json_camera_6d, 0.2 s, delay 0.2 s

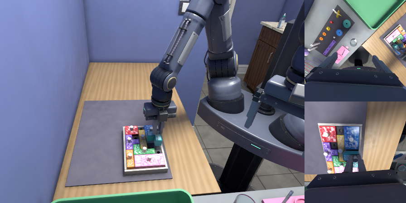R 21 111 798, -7 83 56, 97 -8 24, 13. L 269 75 450, -7 83 56, -71 -43 55, 110. Base. Camera 627, 7 -83 -56
{"right": {"position": [0.021, 0.111, 0.798], "rotation": [-0.246, -0.555, 0.795, 0.967, -0.080, 0.243], "gripper": 0.013}, "left": {"position": [0.269, 0.075, 0.450], "rotation": [-0.699, 0.359, -0.619, -0.712, -0.432, 0.554], "gripper": 0.110}, "base": [0.000, 0.000, 0.000]}

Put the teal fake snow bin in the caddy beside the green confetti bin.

{"right": {"position": [0.020, 0.115, 0.801], "rotation": [-0.250, -0.553, 0.795, 0.966, -0.082, 0.246], "gripper": 0.000}, "left": {"position": [0.269, 0.074, 0.451], "rotation": [-0.699, 0.358, -0.619, -0.712, -0.432, 0.553], "gripper": 0.110}, "base": [0.000, 0.000, 0.000]}
